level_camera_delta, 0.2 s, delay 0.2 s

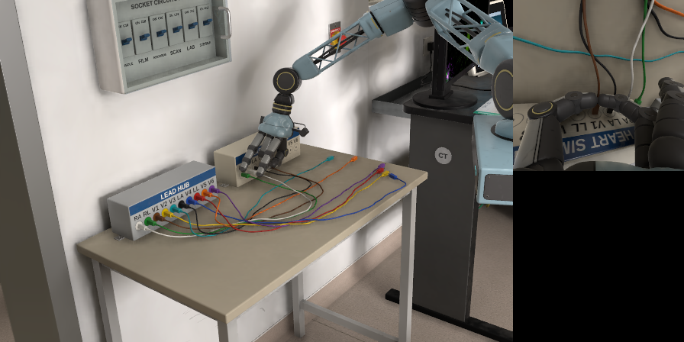R -3 763 1861, -25 95 -17, -51 -28 -81, 0, tips 0 -14 157, 30 108 170, 0 8 159, -30 107 170. Base. Camera 799, -2 38 92, 100 6 0

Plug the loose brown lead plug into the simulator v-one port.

R499499499501499501500t500507496i500491505m500488494r500494503 B501500500
